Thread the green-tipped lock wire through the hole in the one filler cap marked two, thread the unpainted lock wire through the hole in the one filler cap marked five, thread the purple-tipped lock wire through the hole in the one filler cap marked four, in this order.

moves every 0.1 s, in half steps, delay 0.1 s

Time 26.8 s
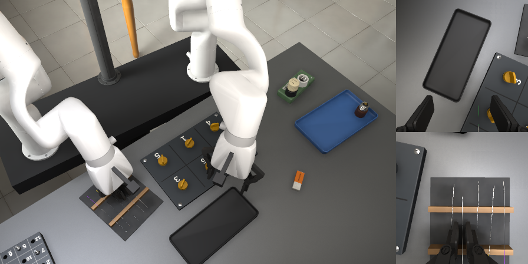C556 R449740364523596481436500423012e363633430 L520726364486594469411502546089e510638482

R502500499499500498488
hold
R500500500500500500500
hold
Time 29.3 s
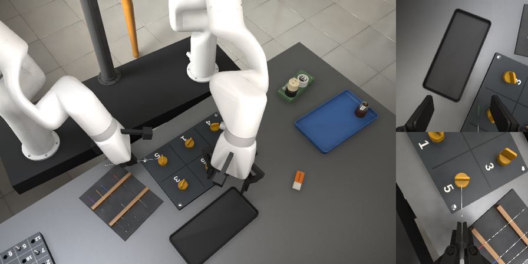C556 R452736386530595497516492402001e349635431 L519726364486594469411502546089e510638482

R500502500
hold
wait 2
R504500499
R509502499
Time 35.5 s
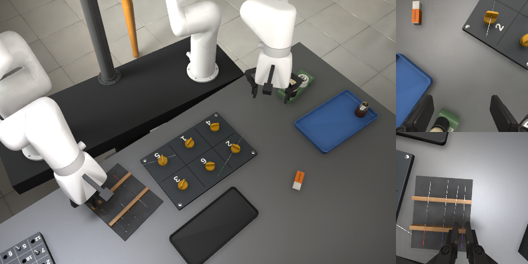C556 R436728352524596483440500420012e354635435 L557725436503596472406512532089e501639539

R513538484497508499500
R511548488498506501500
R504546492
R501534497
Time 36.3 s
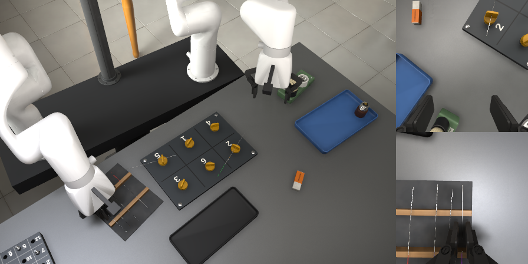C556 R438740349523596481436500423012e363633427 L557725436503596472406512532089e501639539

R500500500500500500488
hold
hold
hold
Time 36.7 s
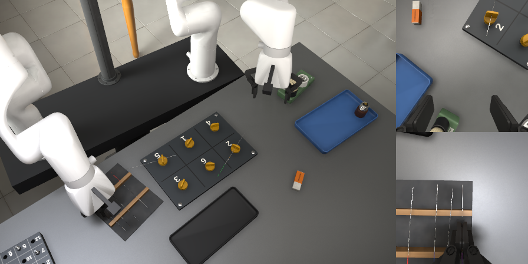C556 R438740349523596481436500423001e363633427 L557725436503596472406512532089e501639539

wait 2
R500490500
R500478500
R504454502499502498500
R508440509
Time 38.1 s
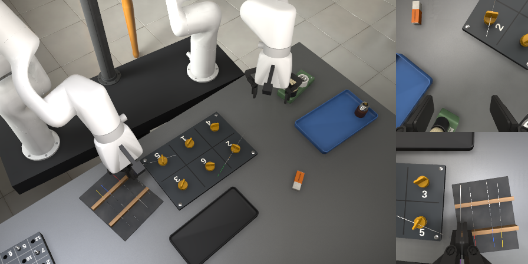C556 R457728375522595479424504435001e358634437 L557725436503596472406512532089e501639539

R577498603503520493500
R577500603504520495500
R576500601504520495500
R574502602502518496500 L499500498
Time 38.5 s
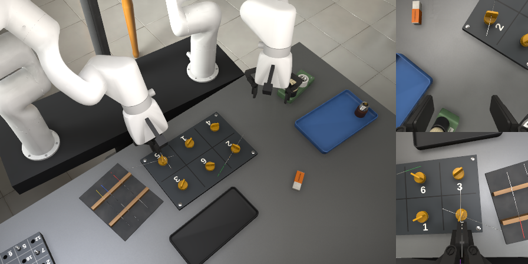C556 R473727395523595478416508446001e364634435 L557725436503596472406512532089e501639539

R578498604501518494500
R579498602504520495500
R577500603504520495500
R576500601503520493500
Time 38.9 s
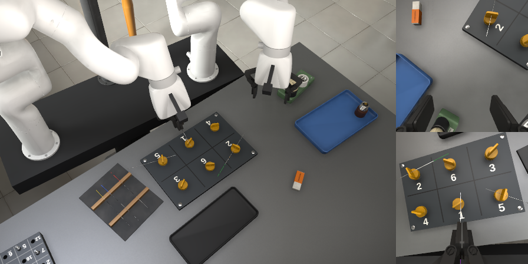C556 R489728416523595477410512458001e376633428 L557725436503596472406512532089e501639539

R575500599503518493500e592526444
R569502591501516494500
R552516569501514497500
R534530547501510497500
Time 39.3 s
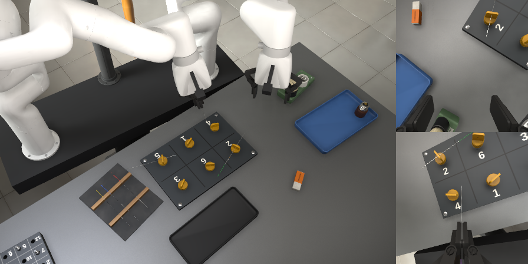C556 R504727436523594476406516470001e394638416 L557725436503596472406512532089e501639539

R516538521
R505540508
R498532501
R497520499
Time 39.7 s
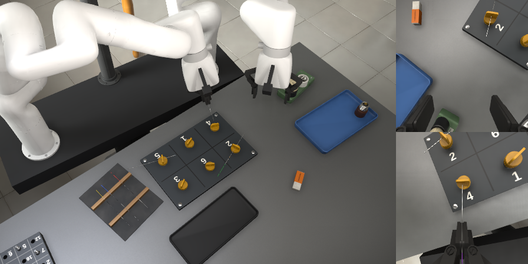C556 R508734442523594475405517475001e403642415 L557725436503596472406512532089e501639539

R500506500
hold
hold
R500500500
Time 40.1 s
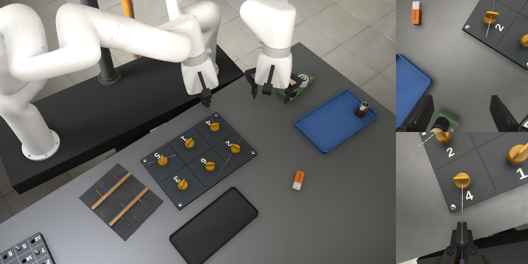C556 R508737442523594475405517474001e404643415 L557725436503596472406512532089e501639539

hold
R502498499
R503496498
R507496496
R504498492
R503500491
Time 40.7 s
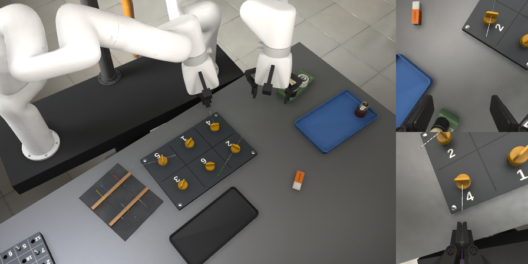C556 R509736442524594475405517474001e404643414 L557725436503596472406512532089e501639539

R502500492
R501500494
hold
hold
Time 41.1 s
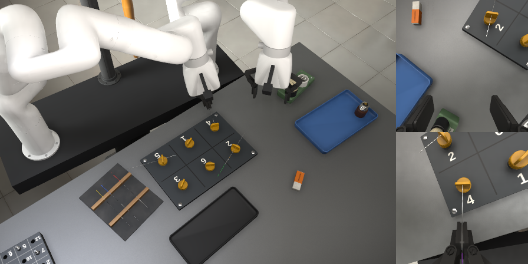C556 R509736440523594475405517474001e404643414 L557725436503596472406512532089e501639539

hold
R502500492
R505500482
R508500468
R511500462
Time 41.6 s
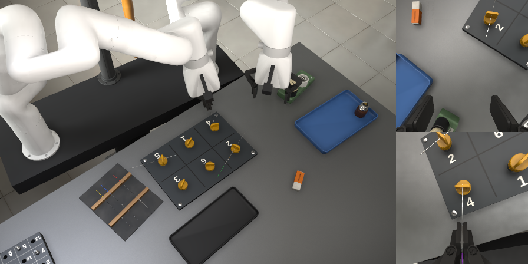C556 R510736438524594475405517474001e404643414 L557725436503596472406512532089e501639539

R511502459
R511502459
R510500467
R507498474
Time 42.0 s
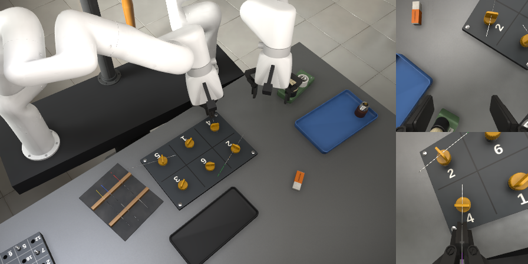C556 R512737430523594475405517474001e404643412 L557725436503596472406512532089e501639539

R503500486
hold
hold
R500500500500500500511
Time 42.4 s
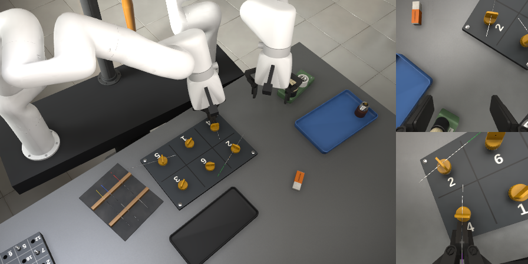C556 R513736427524594475405517474001e403643411 L557725436503596472406512532089e501639539

hold
hold
hold
hold
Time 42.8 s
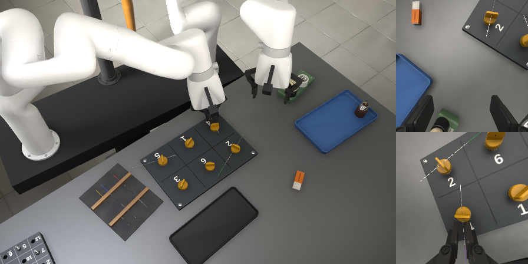C556 R513736427524594475405517474012e403643411 L557725436503596472406512532089e501639539

R500494500
R498486501
R496464501
R487444499500500500537
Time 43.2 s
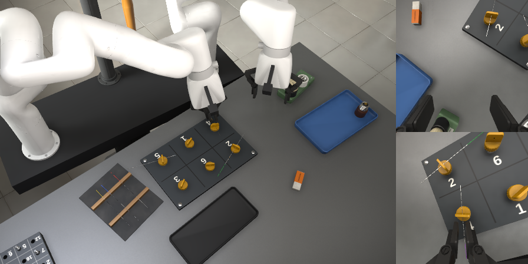C556 R512734427524594475405517474012e403643411 L557725436503596472406512532089e501639539

R470426498
R450422500
R440424499
R443432497
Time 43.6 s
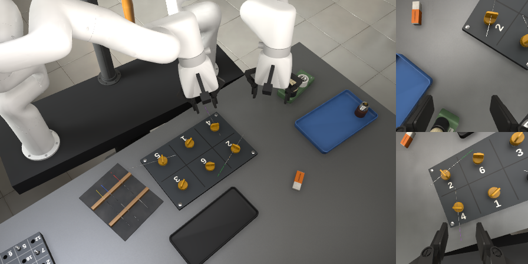C556 R505720427524594475405518474049e393638416 L557725436503596472406512532089e501639539

R458456499
R476476499
R490490499
R496496498
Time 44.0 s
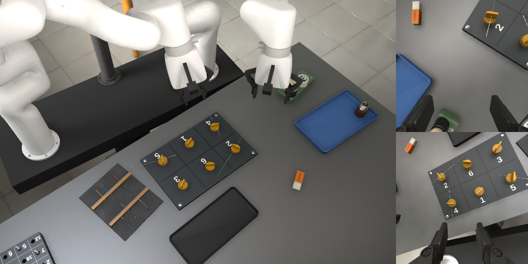C556 R498712427524594475405517474049e380634424 L557725436503596472406512532089e501639539

hold
hold
R500500500
hold
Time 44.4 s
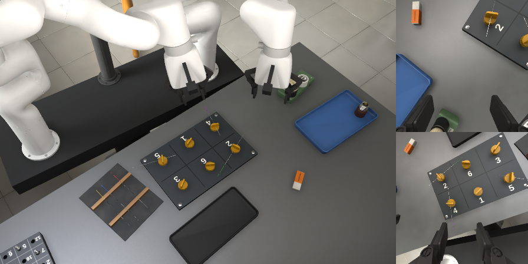C556 R498711426524594475405517474049e380634425 L557725436503596472406512532089e501639539

hold
hold
hold
hold
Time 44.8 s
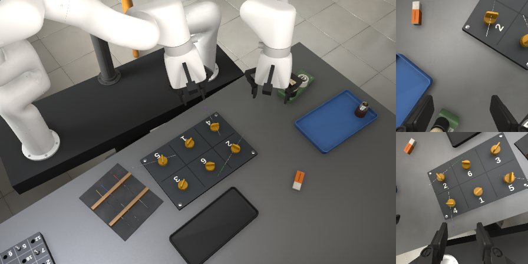C556 R498711426524594475405517474049e380634425 L557725436503596472406512532089e501639539

done
